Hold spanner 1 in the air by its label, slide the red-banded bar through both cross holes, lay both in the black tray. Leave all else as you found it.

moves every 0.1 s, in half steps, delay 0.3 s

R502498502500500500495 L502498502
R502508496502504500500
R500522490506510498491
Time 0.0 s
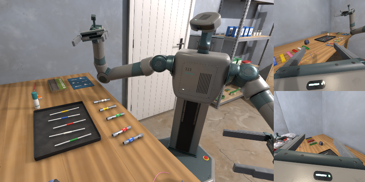C526 R445533449505507400402519496128e446608542 L573589343403507525524495597128e687629380

R499544478514518496500
R497562470520524496489
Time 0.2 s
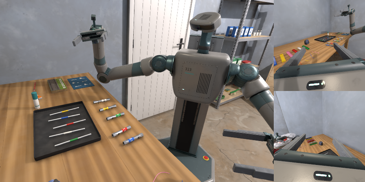C526 R445533449505508400402519497123e446608542 L573589343403507525524495597128e687629380

R495578464524530495500
R493586460526532495490
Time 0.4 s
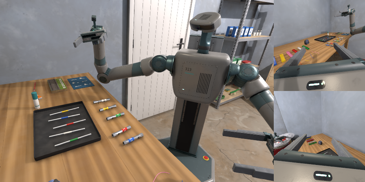C526 R444537447501511401402520502114e447609543 L573589343403507525524495597128e687629380

R493590460528534493500
R493592460528536493489
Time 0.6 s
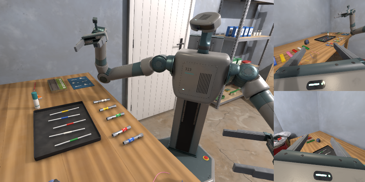C526 R444543444493518402403521511103e447609544 L573589343403507525524495597128e687629380

R495592460528536495500
R495592462528536495490
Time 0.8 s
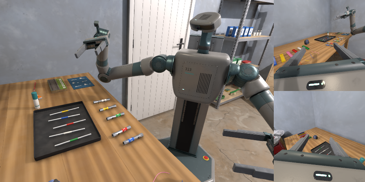C526 R443553439481528406406522526082e447607545 L573589343403507525524495597128e687629380

R495592462528536495500
R495592462528536493489
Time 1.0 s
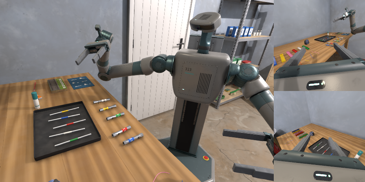C526 R442559437474534410409522535082e446604547 L573589343403507525524495597128e687629380

R495590464528536493500
R495588466528534493500
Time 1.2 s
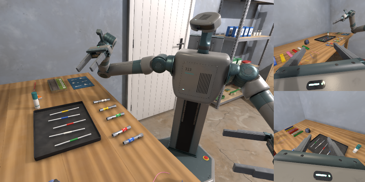C526 R441568433465542416414520546072e445597548 L573589343403507525524495597128e687629380

R497586468526534495490e491286468
R497586468526534495500e499274438
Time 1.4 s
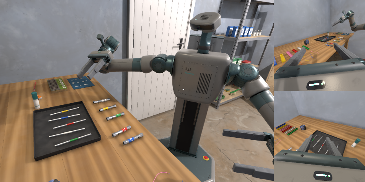C526 R440576430457550424420517557061e443586548 L573589343403507525524495597128e687629380

R497588466528534493489
R495592464528534493500
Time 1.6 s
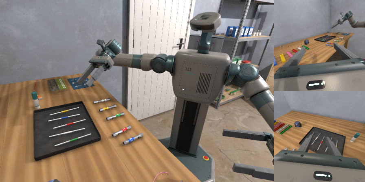C526 R440583427451556434426514566051e442568547 L573589343403507525524495597128e687629380

R487592460524530493496
R475590459520524494500
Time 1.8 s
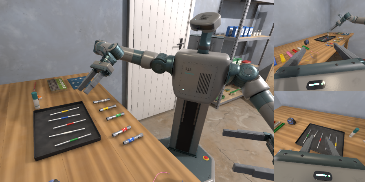C526 R439593423444563447436508576040e442549540 L573589344403507525524495597128e687629380

R465576463512516496500
R465558471506508496500
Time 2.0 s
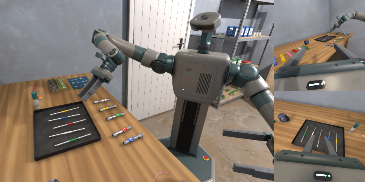C526 R438599420441567455442504581036e443535526 L573589343403507525524495597128e687629380

R472536481502502498500
hold
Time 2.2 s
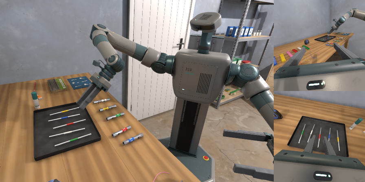C526 R435607417439570462447500585036e444531516 L573589343403507525524495597128e687629380

L502498502
hold
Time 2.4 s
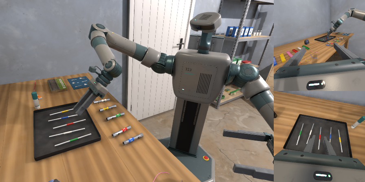C526 R432611414440571463448500586036e444532513 L573589343403507525524495597128e687629380

hold
hold
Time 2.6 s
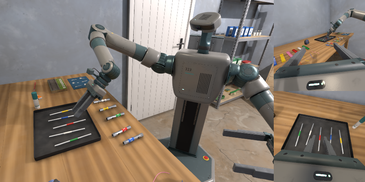C526 R432612414440571463448500585036e444532513 L573589343403507525524495597128e687629380

hold
hold
R502496504
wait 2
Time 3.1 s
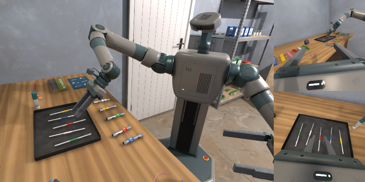C526 R432612414440571463448500585036e444532513 L573589343403507525524495597128e687629380

hold
hold
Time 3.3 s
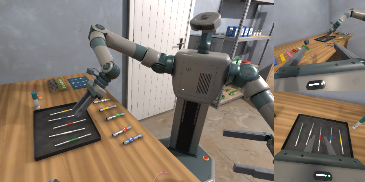C526 R432612414440571463448500585036e444532513 L573589343403507525524495597128e687629380

R492512498
R482528494
R472546491
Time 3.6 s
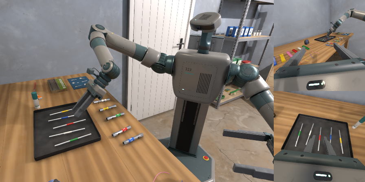C526 R432612414440571463448500585036e444532513 L573589343403507525524495597128e687629380

R472552491
R480550496
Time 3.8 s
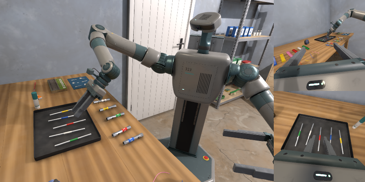C526 R430614414440571463448500585036e443533513 L573589343403507525524495597128e687629380

R490538498
R498522500
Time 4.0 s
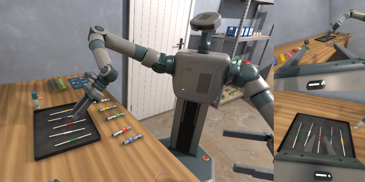C526 R427619413440571463448500585036e442535511 L573589343403507525524495597128e687629380

hold
hold
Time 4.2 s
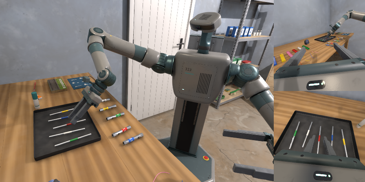C526 R426622412440571463448500585036e442537510 L573589343403507525524495597128e687629380

R502498502500500500464
hold
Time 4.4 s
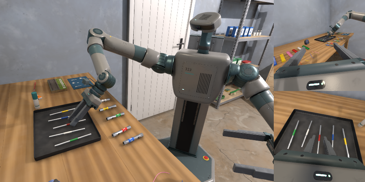C526 R426624412440571463448500585036e442538509 L573589343403507525524495597128e687629380

hold
hold
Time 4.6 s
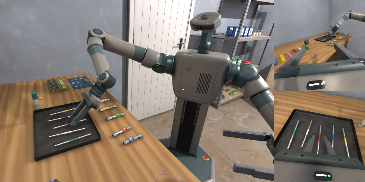C526 R426624412440571463448500585035e441538509 L573589343403507525524495597128e687629380

hold
hold
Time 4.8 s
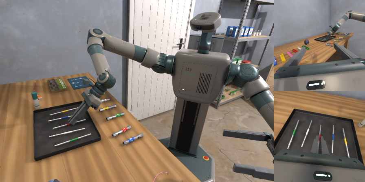C526 R426624412440571463448500585007e441538509 L573589343403507525524495597128e687629380

R502476500 L490496508498504498496
R504450500 L476496515494508494488
R510414498500494500500 L459492525490514492500
R522398497500486500500 L447492531488518488491
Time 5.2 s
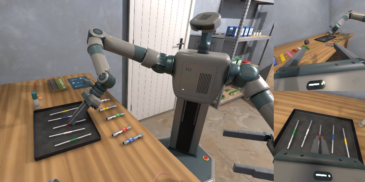C526 R426623412440571463448500585007e442538510 L573589343403507525525495597128e687628380

R542404493500474500500 L437490536486522486500
R558426487500464502500 L429490540484526484491
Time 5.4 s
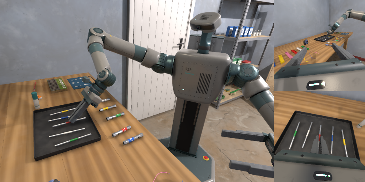C526 R427615412440571462446500584007e442535512 L569588346405511530529497596107e684627378

R570452484500456502500 L425490542484528482500
R574470482500454500500 L423490542482528482490
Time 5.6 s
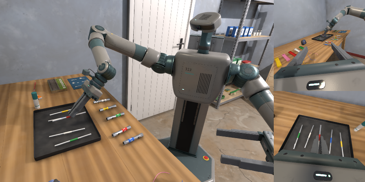C526 R429608412443571459442500581007e444533516 L565588348407515534534499594107e679624375

R576480484498452500500 L423490544482526482500
R576482486498452500500 L423490544482526482491
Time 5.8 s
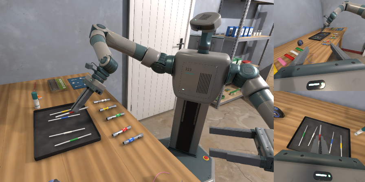C526 R437603410449571451430499571007e444532520 L556587352412523542544502590088e671619371

R576482486498452500500 L425490542482526482500
R576482486500452500500 L425490542482526482491
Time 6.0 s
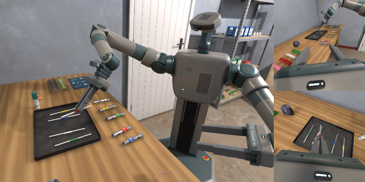C526 R443602408457571444420499561007e444533523 L549586356418530548551504586079e663614367

R578484486500452498500 L427490540482526482500
R580484488500452498500 L427488540484526482490
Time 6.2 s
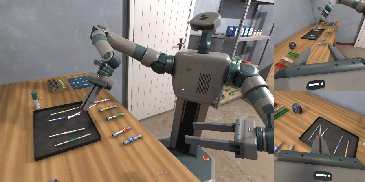C526 R450600407465570438413500549007e444535526 L543586360424537553558505581070e655609364

R580482488500452500500 L427488540482528482500
R578482490500454500500 L427488540482528482491
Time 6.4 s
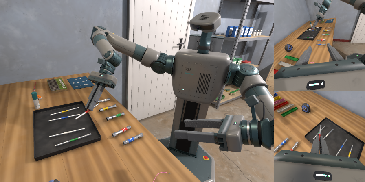C526 R454599406472571435408499539007e444536528 L538585362428542556563505577070e646603363

R578482490500454500500 L427488540482526482500
R578482490498452498500 L429488538482526482490
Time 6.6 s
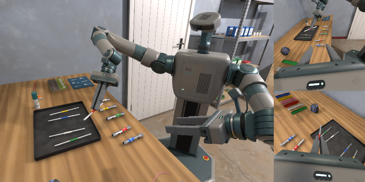C526 R463598404484571431402500522007e444536529 L529584366438550560572505570051e637597362

R580482490498452500500 L429488538482526484500
R578482490498452500500 L427490540482526484494
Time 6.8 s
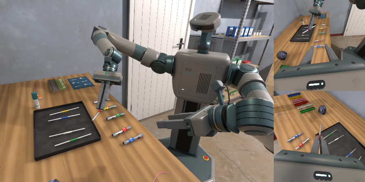C526 R468597404491571430401499512007e444535529 L524583369444555562576504565051e626589363

R580484492500452500500 L429496546484524484500
R578484492500452500500 L433504554486520486500
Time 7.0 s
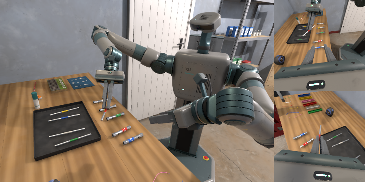C526 R476595402504571429400500494007e444534529 L516582373454562564582503556035e616582365

R574484494500456500500 L445512559488514490500
R568484496500460500500 L457516557
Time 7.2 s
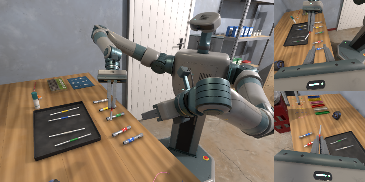C526 R482594402514571431402500480007e445533528 L510582377462567564587501550035e606574369

R556486497500468500500 L471516547
R542488497500476498500 L483514536
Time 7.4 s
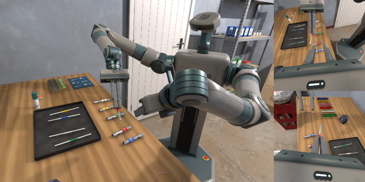C526 R488593401523571433405500467007e445532526 L505583382467570563589500546035e598570374

R526494499498486498500 L493508522500500500500
L498502512
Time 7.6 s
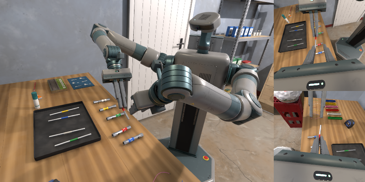C526 R492592401528571435408500460007e445531523 L502585385468571563589500546035e595571375

hold
hold
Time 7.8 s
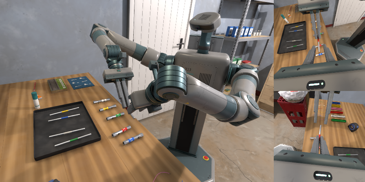C526 R495592400532571437411500455007e444532522 L501586387468571563589500546035e595573375

hold
hold
